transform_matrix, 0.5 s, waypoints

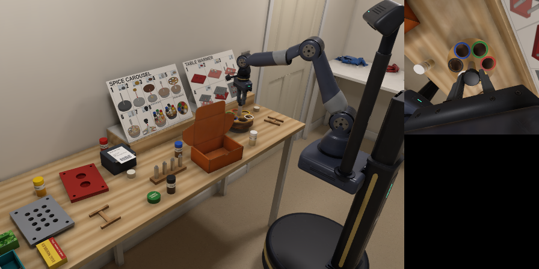R 570 129 167, -1 0 -100, 96 -29 -1, 36. Base. Camera -407 1464 902, 59 -63 -50, -71 -70 5
matrix: 0.290 0.957 -0.012 0.570 0.957 -0.290 -0.004 0.129 -0.008 -0.011 -1.000 0.167; gripper: 0.036
base: 0.000 0.000 0.000

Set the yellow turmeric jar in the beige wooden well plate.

matrix: 0.305 0.952 -0.022 0.570 0.952 -0.305 -0.002 0.129 -0.009 -0.020 -1.000 0.166; gripper: 0.055
